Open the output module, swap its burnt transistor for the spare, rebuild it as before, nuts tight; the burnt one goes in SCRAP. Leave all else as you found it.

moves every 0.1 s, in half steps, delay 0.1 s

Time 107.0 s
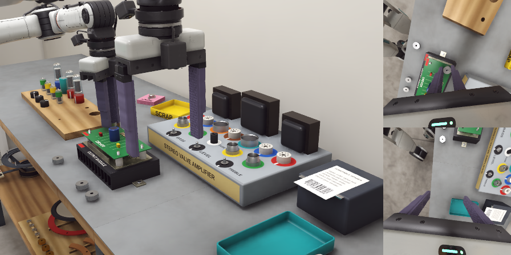C521 R487571412500600500583500556107e434504359 L446598508501600500524500597024e398541565

L503500501498382501500
L503500501498380501500e497490502
L503500501499380498500
L503500501499382498500
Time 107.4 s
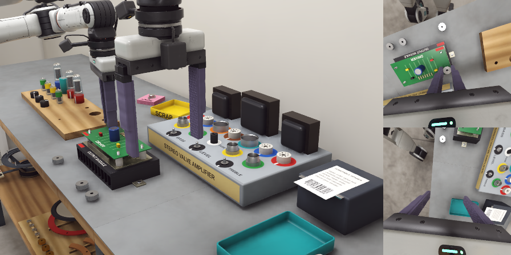C521 R487571411500600500583500556107e434505359 L446598508500600500440500580024e398540565

L503500501499382498500
L501500502499382498500
L501500502499382498500
L501500502499390498510e495492503
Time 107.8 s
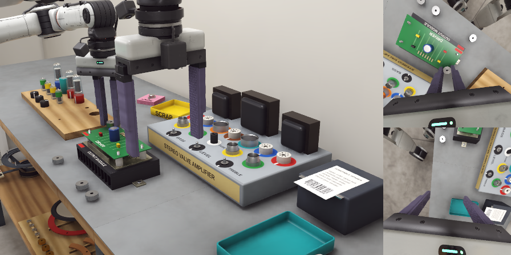C521 R487571412500600500583500556107e434504359 L446598508500600500400500504024e398540565

L501500502499430498500
hold
L501500502502496499500
hold
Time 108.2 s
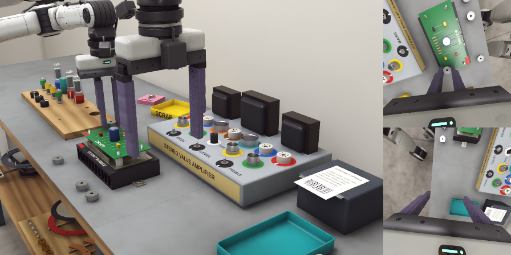C521 R487571412500600500583500556107e434505359 L446598508500600500407500462032e398539565

hold
L499500498500510500500
L500500500500550500500
L500500500500594500500
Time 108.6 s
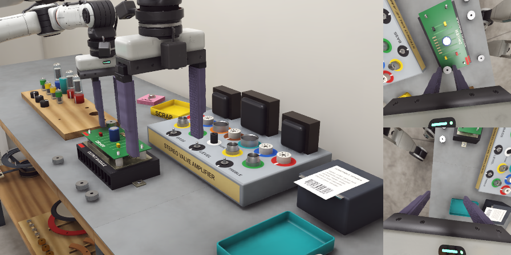C521 R487571412500600500583500556107e434504359 L446598508501600500405501469034e398540565

L500500500500614500500
L500500500500618500500e500502500
L500500500502618499500
L500500500502618499500
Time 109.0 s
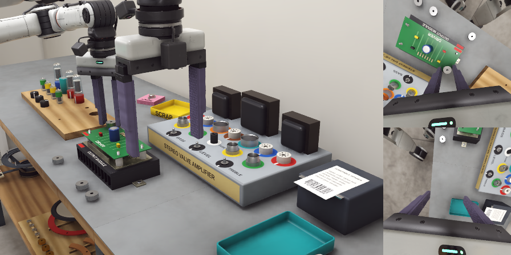C521 R487571412500600500583500556107e434504359 L446598508501600500414501551034e398540565

L500502500501618502500e502502499
L500500500501618502500
L500498500500618500500
L500500500502620499500e500502500
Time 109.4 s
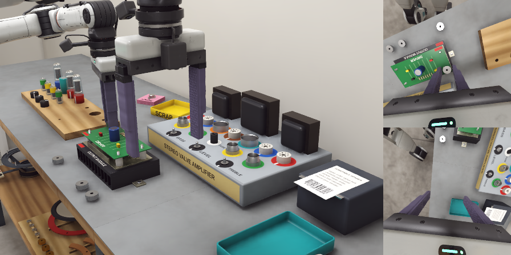C521 R487571412500600500583500556107e434505359 L446598508500600500485500599034e398541565

L500500500502620499500
L499500498502618499500
L500500500500618500500e498502501
L500500500501618502500
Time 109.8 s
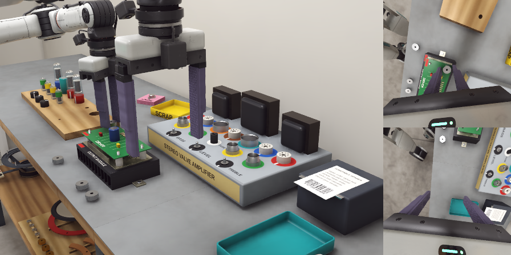C521 R487571412500600500583500556107e434504359 L446598508501600500576500565034e398542565

L500500500502618499500
L500500500502618499500e500502500
L501500502502618499500
L500500500500618500500
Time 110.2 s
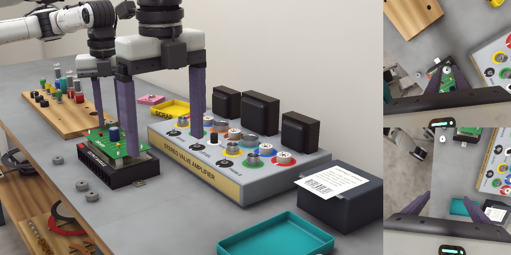C521 R487571412500600500583500556107e434504359 L446597508501600500600499494034e398543565

L500500500500618500500e498502501
L500500500502618499500
L500500500502618499500
L500502500502618499500e501500502
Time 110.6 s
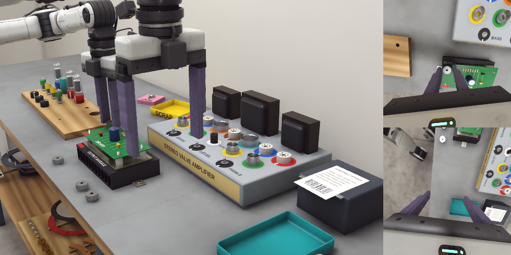C521 R487571412500600500583500556107e434504359 L446598508501600500558499418034e398543565

L500500500500618500500
L500500500500618500500
L500500500502618499500
L500500500502612499465e502498499
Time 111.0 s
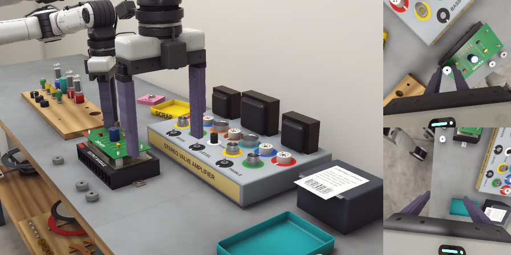C521 R487571412500600500583500556107e434504359 L446598508501600500473500404034e398544565

L500500500501570502500
L500500500500524500500
L500500500
hold
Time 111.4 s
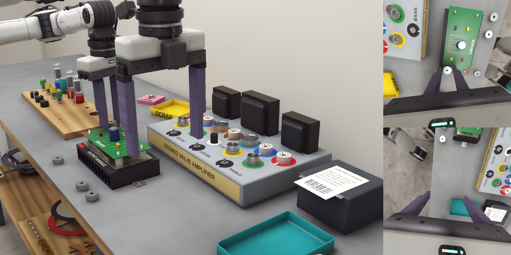C521 R487571412500600500583500556107e434504359 L446598508501600500436501423028e398544565

hold
hold
hold
L500500500500450500500
L500500500498402501500
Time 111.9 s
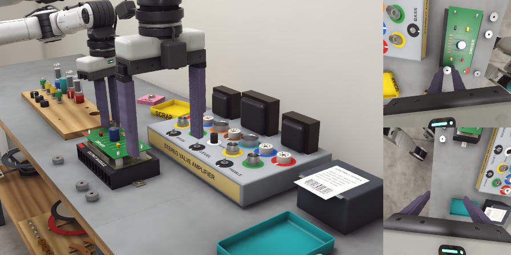C521 R487571412500600500583500556107e434504359 L446598508501600500457501410024e398544565

L500500500498384501500e501496502
L500500500498382501500
L500500500498380501500
L500500500497382499500
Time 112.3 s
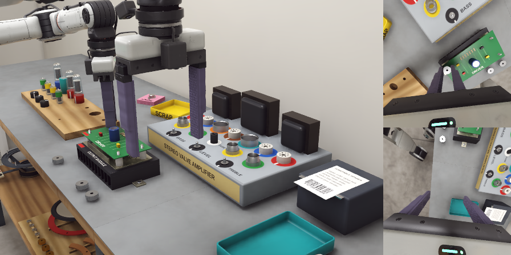C521 R487571412500600500583500556107e434504359 L446598508500600500533500406024e398543565

Re500502500 L500500500499382498500e497494502
L500500500499382498500
L500500500499382498500
L500500500497382499500
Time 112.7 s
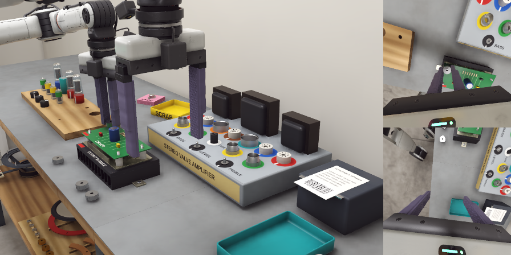C521 R487571412500600500583500556107e434505359 L446598508500600500594500466024e398543565

L502500499497380499500e497494502
L502500499499380498500
L502500499500382500500
L502500499500382500500
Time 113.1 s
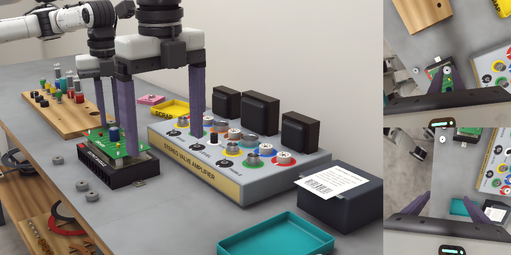C521 R487571412500600500583500556107e434504358 L446598508501600500586500552024e398542565

L502500499500382500500e498494501
L502500499499382498500
L502500499499382498500
L502500499497382499500
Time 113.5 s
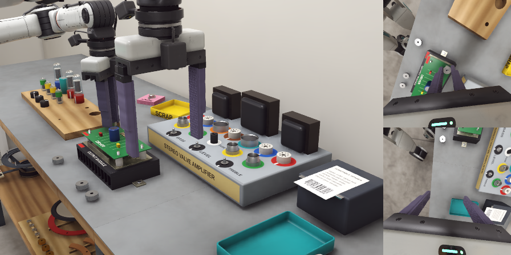C521 R487571412500600500583500556107e434505359 L446598508501600501514499599024e398541565

L503500501497380499500e497494502
L503500501497380499500
L503500501497382499500
L503500501499382498500e497494502
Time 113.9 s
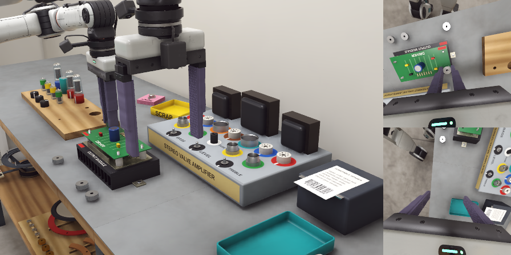C521 R487571412500600500583500556107e434504358 L446597508500600500432500573024e398541565

L503500501499382498500
L501500502499382498500
L501500502499380498500
L501500502499388498510e497496502
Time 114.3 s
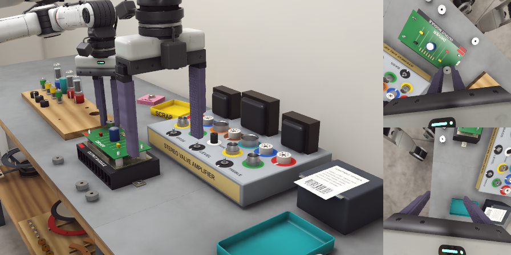C521 R487571412500600500583500556107e434505359 L446597508500600500400500492024e398540565

L501500502499430498500
hold
hold
hold
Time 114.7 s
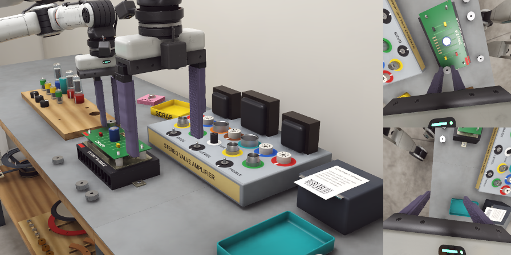C521 R487571412500600500583500556107e434505359 L446597508501600500407501462034e397540565

hold
L499500498500508500500
L500500500501550502500
L500500500503594501500
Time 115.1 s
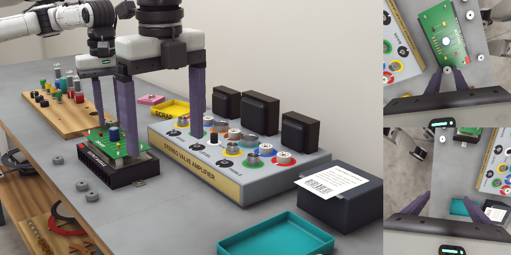C521 R487571412500600500583500556107e434505359 L446597508500600500403500477034e398540565

L502500499502614499500e500496500
L499500498500618500500
L500498500500618500500
L500500500500618500500
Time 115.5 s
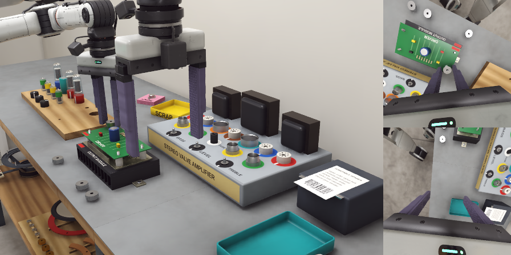C521 R487571412500600500583500556107e434504359 L446597508501600500420501560034e398540565

L500500500502618499500
L500502500503618501500
L500500500503618501500e502498499
L500500500500618500500
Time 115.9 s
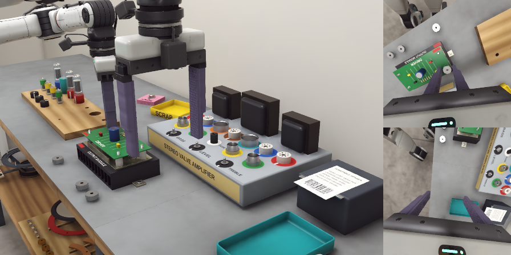C521 R487571412500600500583500556107e434504359 L446597508501600500496500600034e398541565

L498500501500618500500
L500500500502618499500
L500500500502620499500e500500500
L500500500503620501500
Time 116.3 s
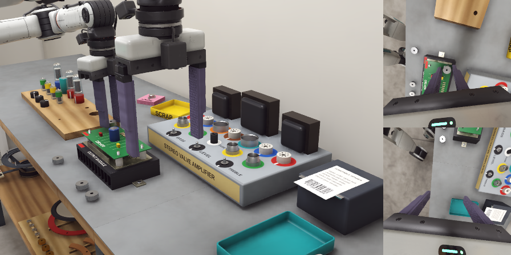C521 R487571412500600500583500556107e434504359 L446597508501600500576499565034e398542565

L500500500503618501500
L500500500500618500500
Re498500501 L500500500500618500500e498498501
L501500502502618499500
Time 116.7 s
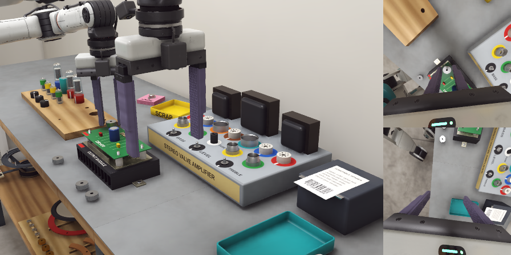C521 R487571412500600500583500556107e434504358 L446597508500600500598500482034e398542565

L500500500502618499500
L500500500500618500500
L500500500500618500500
L500500500502618499500e501500502
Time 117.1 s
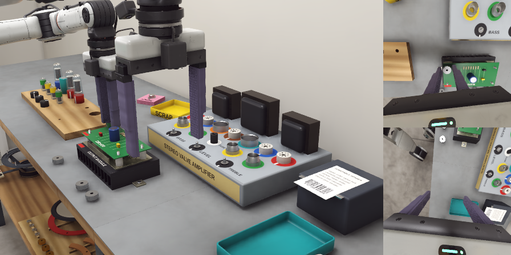C521 R487571412500600500583500556107e434504359 L446597508501600500548499412034e398543565

L500500500502618499500
L500500500500618500500
L500500500500618500500e501500502
L500500500502610499466
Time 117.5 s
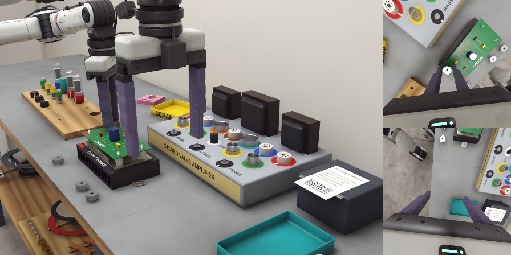C521 R487571412500600500583500556107e434504359 L446597508501600500462500407034e398544565

L500500500502570499500
hold
hold
hold
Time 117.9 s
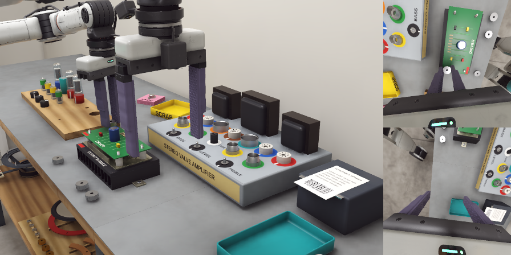C521 R487571412500600500583500556107e434504359 L446597508501600500436501423023e398544565

hold
L500500500500500500500
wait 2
L500500500498452501500
L500500500498402501500e501496502
L500500500498382501500
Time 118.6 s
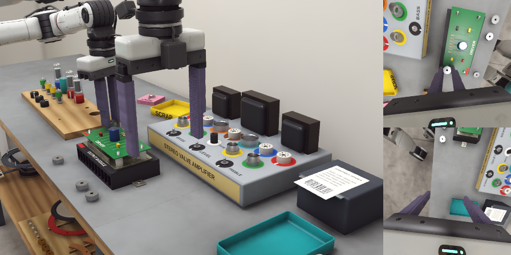C521 R487571412500600500583500556107e434504359 L446597508501600500457500410023e398544565

L500500500498382501500
L500500500498382501500e501496502
L500500500500382500500
L500500500500382500500
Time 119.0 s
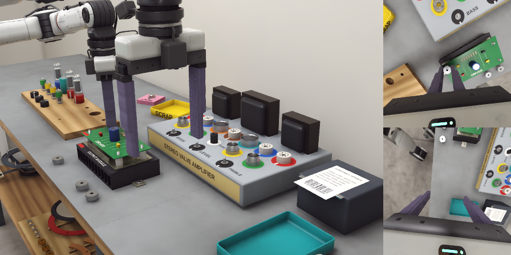C521 R487571412500600500583500556107e434504359 L446597508501600500543500410023e398543565

Re498500501 L500500500497382499500e498496501
Re502508499 L500500500497380499500
L500500500497380499500
L500500500500382500500
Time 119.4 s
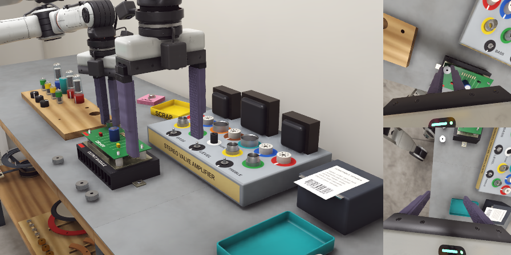C521 R487571412500600500583500556107e434505358 L446597508501600500597499477023e398542565

L502500499500382500500e500492500
L502500499499382498500
L502500499499382498500
L502500499497382499500
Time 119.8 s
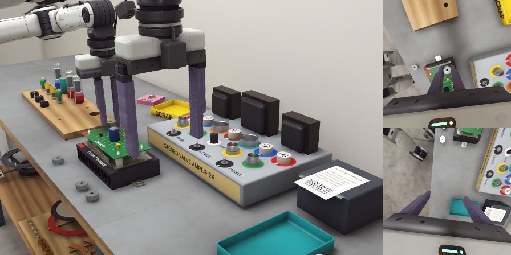C521 R487571412500600500583500556107e434505358 L446597508501600500579499561023e398541565

L502500499497380499500
L502500499499380498500e497490502
L502500499500382500500
L503500501497382499500
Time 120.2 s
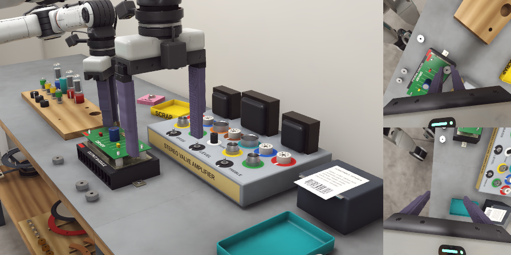C521 R487571412500600500583500556107e434505358 L446597508501600500502500600023e398540565

L503500501497382499500
L503500501499382498500
L503500501499382498500e498496501
L501500502499382498500
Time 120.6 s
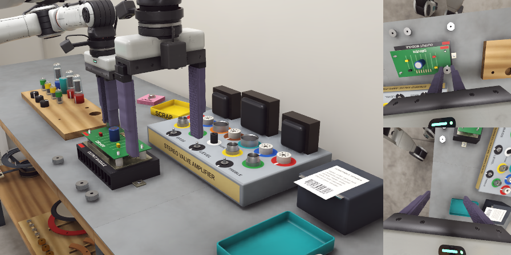C521 R487571412500600500583500556107e434505358 L446597508500600500424500565023e398540565

L501500502499380498500
L501500502499380498500e497496502
L501500502499390498511
L501500502499432498500
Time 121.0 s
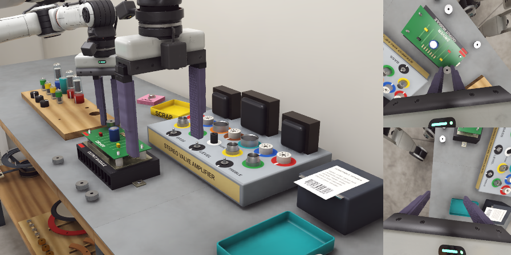C521 R487571412500600500583500556107e434505358 L446597508500600500402500482023e398539565

L501500502499476498500
hold
hold
hold
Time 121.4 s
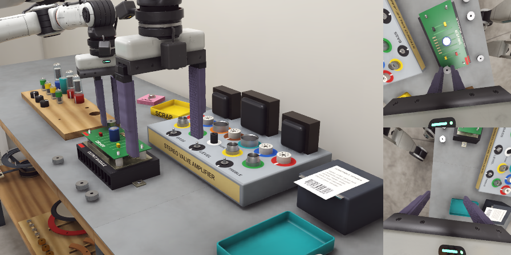C521 R487571412500600500583500556107e434505358 L446597508500600500407500462023e398540565

hold
hold
L500500500
L501500497500500500500
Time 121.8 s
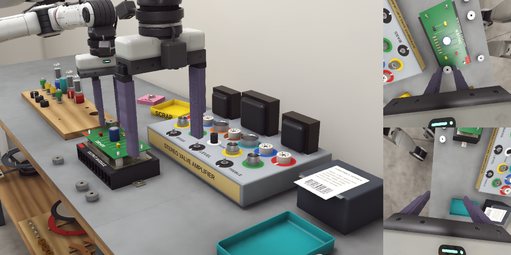C521 R487571412500600500583500556107e434505358 L446597508501600500407501463034e397540565

L501500497500508500500
L500500500500548500500
L498500501500590500500e498500501
L500500500502610499500
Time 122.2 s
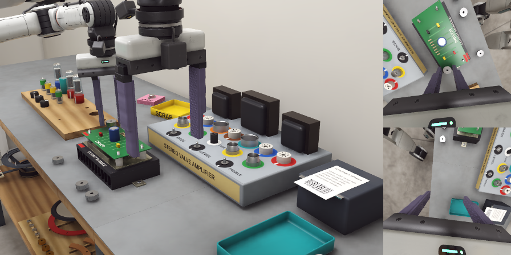C521 R487571412500600500583500556107e434505358 L446597508501600500400501496034e398540565

L500500500502616499500
L500500500501616502500e502500499
L500500500501614502500
L500500500500614500500
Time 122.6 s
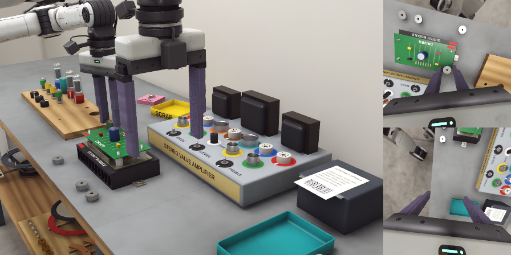C521 R487571412500600500583500556107e434505358 L446597508501600500432500574034e398540565

L500502500502616499500
L500500500502616499500e500502500
L500500500500614500500
L500500500501614502500
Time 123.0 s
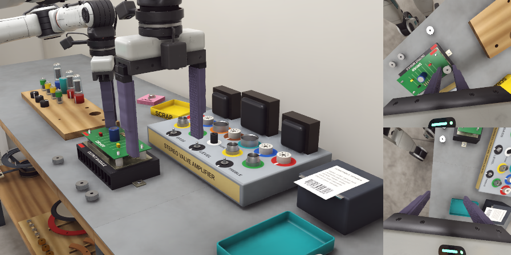C521 R487571412500600500583500556107e434505358 L446597508501600500512500599034e398541565

L500500500502614499500e500500500
L500500500502614499500
L498500501502608499466
L500500500500568500500
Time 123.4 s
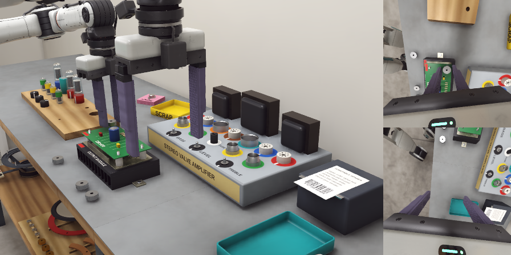C521 R487571412500600500583500556107e434505358 L446597508501600500582499557034e398542565

L500500500500524500500
hold
L500500500500492500500
L500500500500450500500
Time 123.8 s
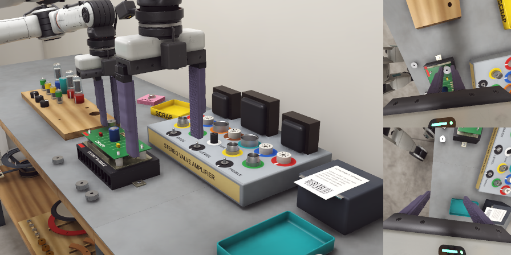C521 R487571412500600500583500556107e434505358 L446597508501600500587500549023e398542565

Re500502500 L500498500500408500500e500492500
L500498500500390500500
L500498500498386501500
L500498500498384501500
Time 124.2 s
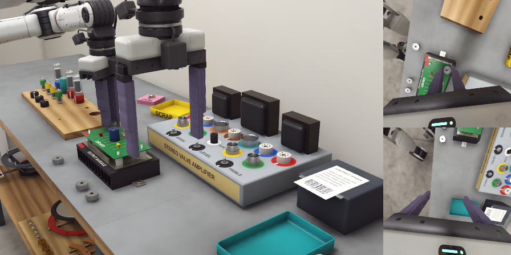C521 R487571412500600500583500556107e434505358 L446597508501600500529500596023e398541565

L500498500500384500500e500494500
L500498500500386500500
L500496500499386498500
L500496500497384499500e497494502
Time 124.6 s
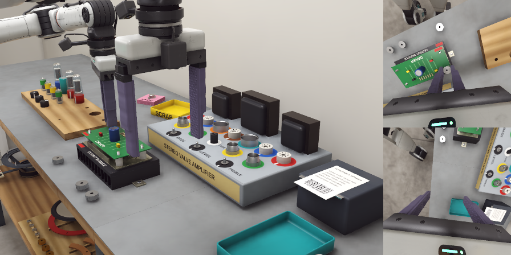C521 R487571412500600500583500556107e434505358 L446597508501600500446500584023e398541565

L500496500497384499500
L500496500499384498500
L500496500500386500500e498494501
L500496500500386500500
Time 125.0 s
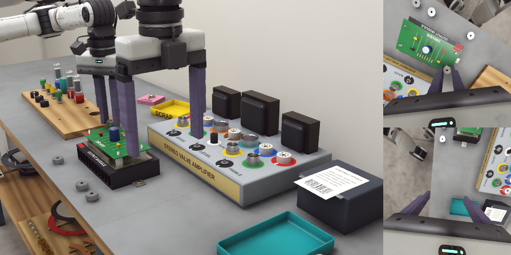C521 R487571412500600500583500556107e434505358 L446597508501600500401501513023e398540565

L500500500498394501500
L500500500499434498500
L500500500500476500500
L500500500500496500500
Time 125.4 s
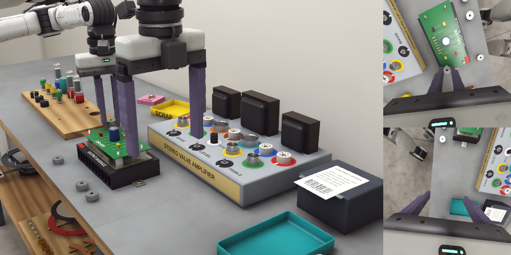C521 R487571412500600500583500556107e434505358 L446596508501600500407501462023e398539565

hold
L499496498500502500500
L492482491500516500500
L480468479500534500500e504480495
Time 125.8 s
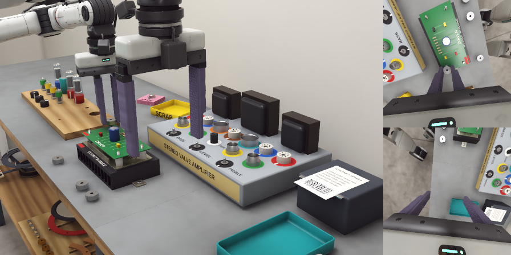C521 R487571412500600500583500556107e434505358 L446595507501600500406501467023e398539565

L464476461500564500500e507484493
L451490448500588500500e512494490
L443500444501600502500e518500487
L442500442501602502500
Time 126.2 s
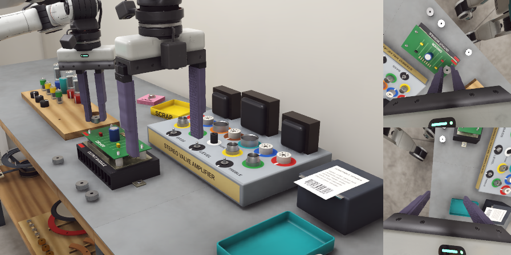C521 R487571412500600500583501556107e434505358 L436592497501600500403501526023e400537563

L444502441501600502500
L448506443500600500500
L457518454500600500500
L467532466501600502500
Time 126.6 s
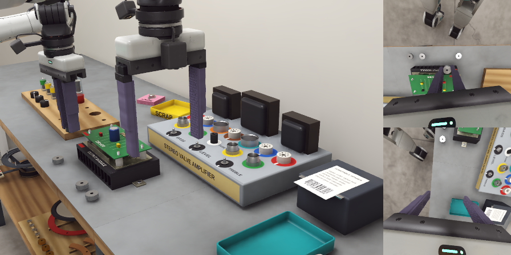C521 R487571412500600500583500556107e434505358 L424593486502600500449501586023e406538558

L481550481501600502500e512530490
Re500496500 L493564493500602500500e502536499
L499572498500602500500e497540502
L500572500500594500500e496540500
